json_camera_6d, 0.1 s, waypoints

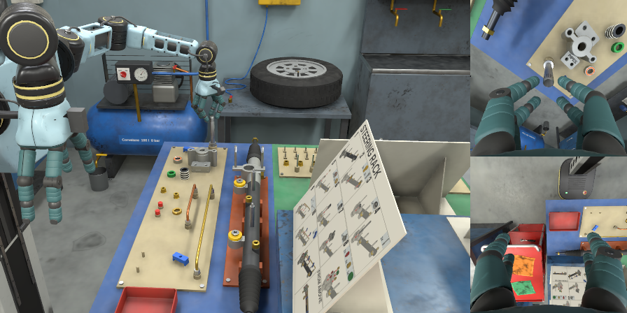R -252 44 648, 0 88 47, 6 -47 88, 112, tips 19 -66 131, 19 66 131, -19 66 131, -19 -66 131. L -92 -145 1555, 0 88 48, -80 29 -53, 26, tips 19 21 131, 19 -21 131, -19 -21 131, -19 21 131. Base. Camera 757, 0 -88 -47
{"right": {"position": [-0.252, 0.044, 0.648], "rotation": [-0.998, -0.030, 0.053, 0.061, -0.474, 0.878], "gripper": 0.112, "thumb": [0.019, -0.066, 0.131], "index": [0.019, 0.066, 0.131], "middle": [-0.019, 0.066, 0.131], "ring": [-0.019, -0.066, 0.131]}, "left": {"position": [-0.092, -0.145, 1.555], "rotation": [0.599, 0.384, -0.703, -0.801, 0.286, -0.526], "gripper": 0.026, "thumb": [0.019, 0.021, 0.131], "index": [0.019, -0.021, 0.131], "middle": [-0.019, -0.021, 0.131], "ring": [-0.019, 0.021, 0.131]}, "base": [0.000, 0.000, 0.000]}

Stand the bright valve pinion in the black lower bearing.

{"right": {"position": [-0.253, 0.044, 0.648], "rotation": [-0.998, -0.029, 0.054, 0.061, -0.474, 0.878], "gripper": 0.112, "thumb": [0.019, -0.066, 0.131], "index": [0.019, 0.066, 0.131], "middle": [-0.019, 0.066, 0.131], "ring": [-0.019, -0.066, 0.131]}, "left": {"position": [-0.092, -0.144, 1.556], "rotation": [0.587, 0.383, -0.713, -0.810, 0.281, -0.515], "gripper": 0.013, "thumb": [0.019, 0.013, 0.131], "index": [0.019, -0.015, 0.131], "middle": [-0.019, -0.013, 0.131], "ring": [-0.019, 0.014, 0.131]}, "base": [0.000, 0.000, 0.000]}
